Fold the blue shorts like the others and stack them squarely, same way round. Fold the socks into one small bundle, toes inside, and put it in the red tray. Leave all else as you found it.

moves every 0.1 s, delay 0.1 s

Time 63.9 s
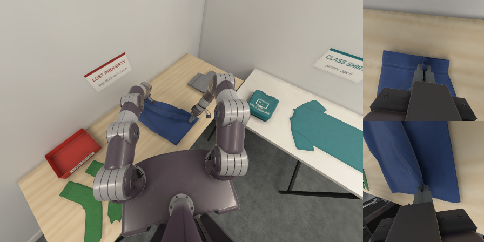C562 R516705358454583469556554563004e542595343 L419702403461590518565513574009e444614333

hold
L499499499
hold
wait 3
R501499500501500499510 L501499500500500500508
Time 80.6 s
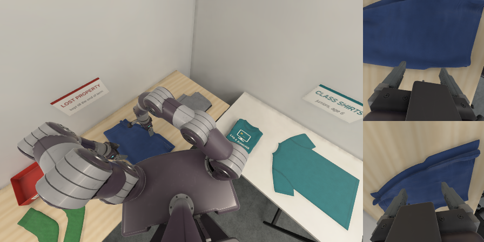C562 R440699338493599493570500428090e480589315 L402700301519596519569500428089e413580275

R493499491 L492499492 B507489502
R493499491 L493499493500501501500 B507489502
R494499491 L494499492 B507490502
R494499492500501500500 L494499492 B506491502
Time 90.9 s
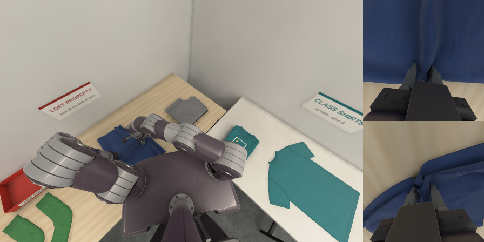C562 R425726327496600497568500427029e470618307 L391725292510599510569500427029e401601278

hold
hold
R502503499500499500492 L502502499500500500493
hold
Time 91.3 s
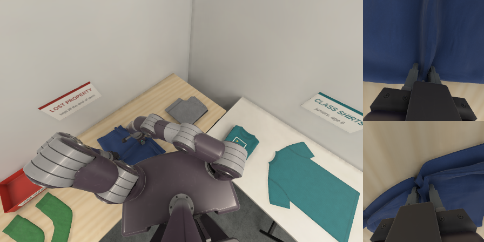C562 R425726327496600497568500427022e470618307 L391725292510599510569501427023e401601278

hold
hold
R502503499500500500493 L502502499500500499492
hold
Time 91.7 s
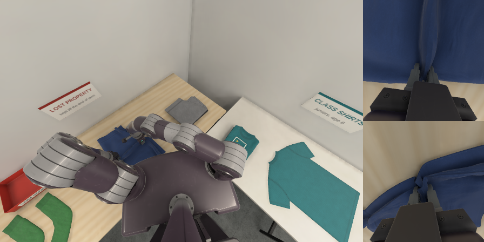C562 R425725327496600497569501427017e470618307 L391725292510599510569501427016e402601278

R502503499
hold
R502503499499500499492 L501502500499500500492
R502503499499500499492 L501502500499500500492
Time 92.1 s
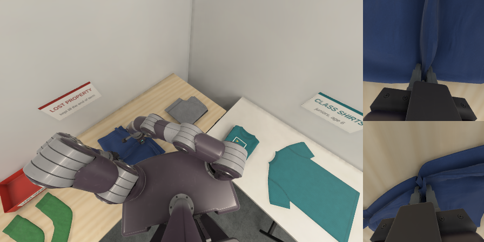C562 R425725327495600497569501427013e470618307 L391724292510599510569500427010e401601278

R503504499500500500494 L502502499500500500495
R503504499500500500494 L502502499500500500495
R503504498499500499495
R503504498499500499495
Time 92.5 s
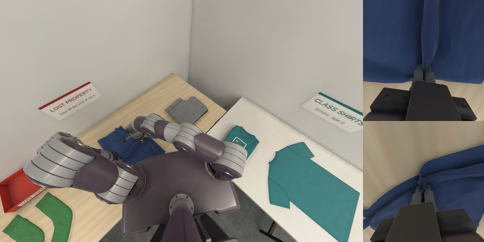C562 R425725327495600497569501427010e470618307 L391724293510599510569500427009e401600278

R503504499500500499495
hold
hold
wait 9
R503500498 L502497499
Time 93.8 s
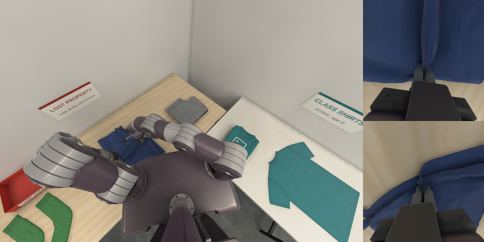C562 R425725327496600497568501427010e470618307 L391724292510599510569500427009e401600278

R504494498 L502493499501500500500
R503489499500500500500 L501489499
R502486499501500500500 L501486499501501500500
R501484499 L501484499501501500500
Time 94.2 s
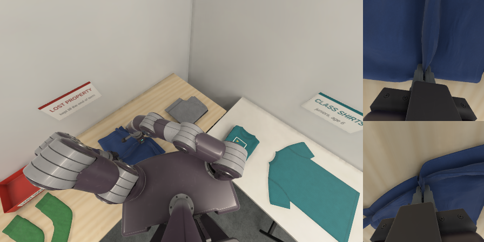C562 R426723326496600497569500427009e471614306 L392722292510599510569501427009e403598277

R501482500501500500500 L501484499501500500500
R502481500501500501500 L501483499501500499500
R502481500 L501482499501500499500
R501479500501500500500 L501481499502500500500
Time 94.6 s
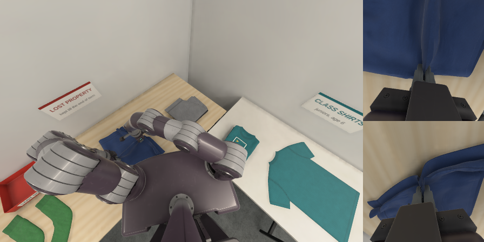C562 R426716326495600498569502427008e471607306 L391715292510599512568502427009e405592276

R501478500502500500500 L501479500
R502478499502501501500 L501478500502500500500
R502477500502501501500 L501478500503500501500
R501475501503500502500e500489498 L500477500504500502500e505481494
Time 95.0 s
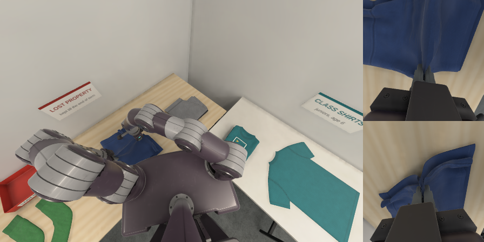C562 R426707326494600501568504427008e472598305 L391706292510598515568504427009e408584273

R501475501504500502500 L500476501504500502500
R501475502504500503500 L501475501504500502500
R501475502504500503500 L501475501504501502500
R501474503504500502500 L501475502504501502500
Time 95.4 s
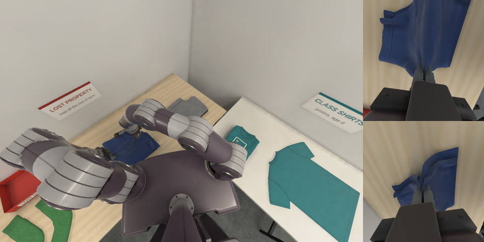C562 R426696327491599506568510427008e475588303 L391696293507598520568510428009e412576270

R502474503504500502500 L500475503504500502500
R502474504504500503500e504488497 L500475503504500502500e508481494
R501474504504501503500 L500474503504500502500e508481495
R502475504504501503500e503489497 L500474504505500502500e510482494
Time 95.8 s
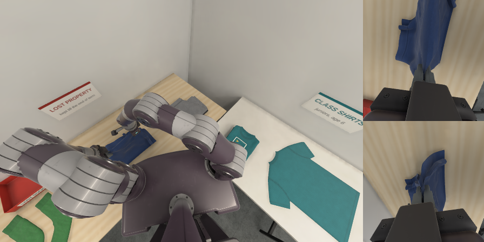C562 R425685329487598511568517428008e478579301 L391685294504596526567517428009e418568267

R502476504503500502500e505492497 L501475504505501502500e509483495
R502476504503500502500e506494498 L500476504504501502500e508483495
R502475505504500503500e506494498 L500476504504500502500e508483496
R502477505504500503500 L500476504504500502500e509484496
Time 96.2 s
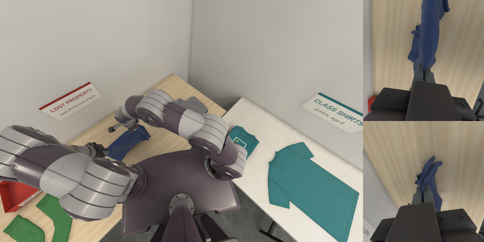C562 R425675331483597516567523429008e482573299 L391676296501595532566523429009e422561265

R502478504503501503500 L501477504504500502500
R502479504503500502500e498475501 L500479504503500502500e506492497
R502481504503500501500e495483502 L500480504503500502500e505486498
R502482504503500501500e505486498 L500481504503500502500e505486497
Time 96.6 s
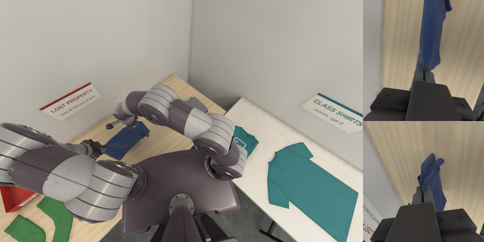C562 R425667333479596520565529430008e484566298 L391667298498593537565529430008e426555263

R502482504503500502500e503494498 L500482503503501501500e505488497
R503484504503500502500e504498498 L501483503503501501500e504490498
R503486503502501502500 L501485502503500501500e505491498
R502491502 L500490501
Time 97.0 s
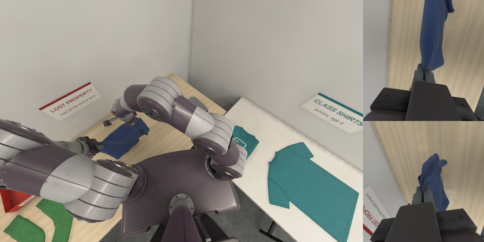C562 R426659335477594524565533431008e488561297 L391659300497591541564533431008e429549262

R501497501501500500500e498496501 Le501499499
hold
hold
L500499499500500501500
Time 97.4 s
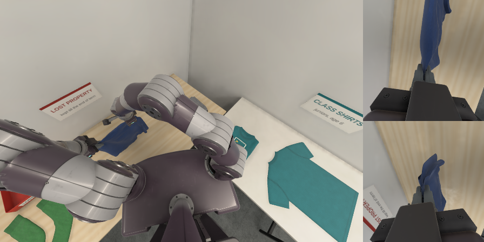C562 R426658335477594525564534432008e488560297 L391658301497591542564534431008e430549261

hold
hold
L500498499
hold
